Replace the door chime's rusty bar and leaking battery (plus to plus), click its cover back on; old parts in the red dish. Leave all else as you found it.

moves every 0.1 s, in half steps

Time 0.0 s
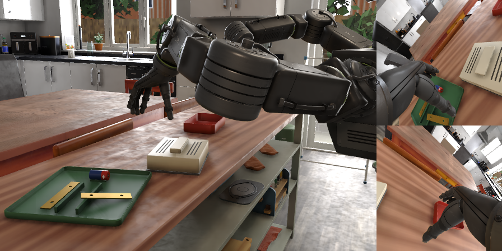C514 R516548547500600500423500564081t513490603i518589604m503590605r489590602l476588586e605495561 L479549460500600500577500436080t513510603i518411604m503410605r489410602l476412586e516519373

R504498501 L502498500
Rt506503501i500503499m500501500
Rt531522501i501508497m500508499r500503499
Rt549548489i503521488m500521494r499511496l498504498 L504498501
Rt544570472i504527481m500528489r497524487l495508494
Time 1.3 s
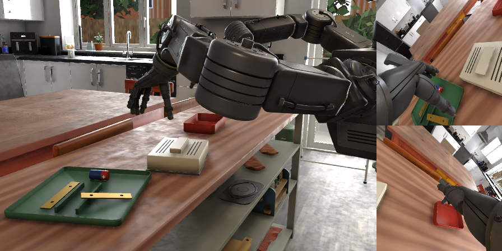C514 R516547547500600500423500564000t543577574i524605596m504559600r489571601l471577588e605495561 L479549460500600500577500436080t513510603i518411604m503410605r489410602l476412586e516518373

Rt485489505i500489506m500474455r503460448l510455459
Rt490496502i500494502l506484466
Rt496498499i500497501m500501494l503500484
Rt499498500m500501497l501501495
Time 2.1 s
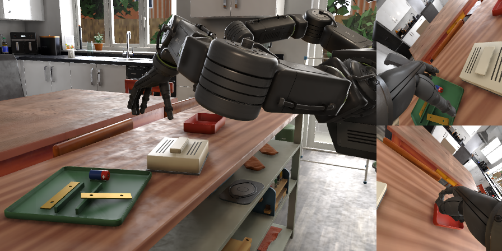C514 R516547547500600500423500564000t528566579i524593602m504534553r492531549l482532546e605495561 L479549460500600500577500436080t513510603i518411604m503410605r489422603l477417588e516518373

Lr502546457l506552474
Lr502522461l504535460
Lr501504479
Ll500501486
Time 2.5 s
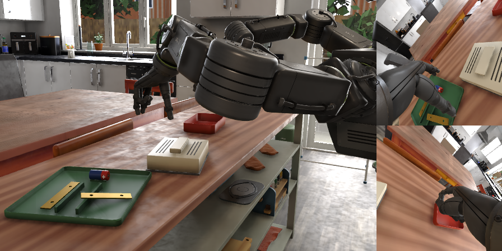C514 R516547547500600500423500564000t528565579i524593602m504534553r492531549l481532546e605495561 L479549460500600500577500436080t513511603i520411604m505410605r491467560l482468555e516518373

R502500500 Li500501500r500500495l500499495
R500504498500494500500 L505500505500498500500t500494501i500509501m500506500
R499508496500484500500 L508506513500496500500t500489501i500514501m500512500
R495514493500472502500 L514514532500490500500t500489501i500514501m500512500
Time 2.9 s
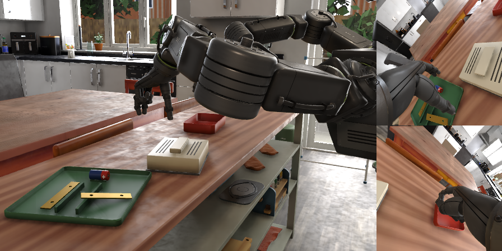C514 R516548547501600500421500561000t528565579i524593602m504534553r492531549l481532546e605496562 L479549461500600500578500437075t513505604i520419605m505416605r492467555l482467550e515518373

R493520493500462502500 L521524553500484502500t500487500i500511500m500512500e474466545
R491524491500458500500 L528532574500478502500t500490500i500504500m500507500
R491524491500456500500 L536540592500472500500t500494500i500503500m500505500
R491524491500456500500 L539546602500470500500m500501500
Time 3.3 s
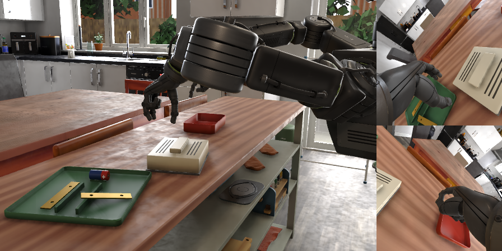C514 R514552545501600501408500539000t528565579i524593602m504534553r492531549l481532546e605500564 L483555473500600499585500447052t513493604i520429605m505427605r491467555l482467550e509510385

R491522491500456502500 L540548606502468500500t500492500i500504500m500503500l501500499e464436638
R491522491500456502500 L540548606502468500500t500498500i500501500l501500500e474442652
R491524491500456502500 L541546604502466500500t500493500i500503500m500504500
R491524489498456500500 L537544598502468500500t500502500i500499500m500501500
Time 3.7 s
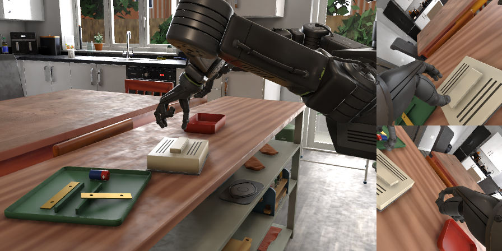C514 R512557543500600501401500512000t528565579i524592602m504534553r492531549l481532546e605506567 L490564492500600499594500466045t513489605i520431606m505430605r492467555l482467550e504499411

R491524489498456500500e491532505 L535540587502472500500e500490635
R491522489500456500500 L528530566502480500500t500504500e510488606
R491522489500456502500 L520520545502486502500e514486577
R492522487500456502500 L513510524e510490546
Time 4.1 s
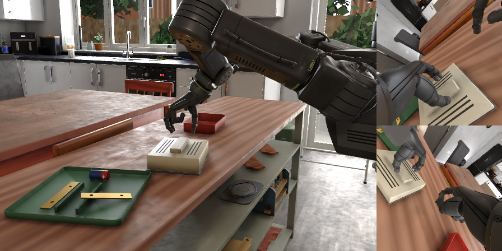C514 R510561541500600500401500484000t528565579i524592602m504534553r492531549l481532546e604511568 L495570506500600500598500480047t513491605i520431606m505430605r492467555l482467550e505497431

R490524487500456500500
R489524489500456500500
R489524489500456500500
R489524489500456502500
